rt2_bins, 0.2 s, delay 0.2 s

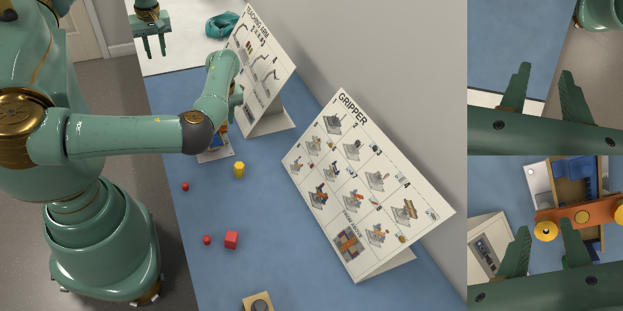R 525 -29 107, -1 0 -100, -100 1 1, 34. L 373 174 259, 0 1 -100, -100 0 0, 33. Base. Camera 316 -755 847, 20 61 -77, 95 -31 0

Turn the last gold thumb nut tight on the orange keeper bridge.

0 128 128 128 128 128 215 176 128 128 128 128 128 128 178 128 128 128
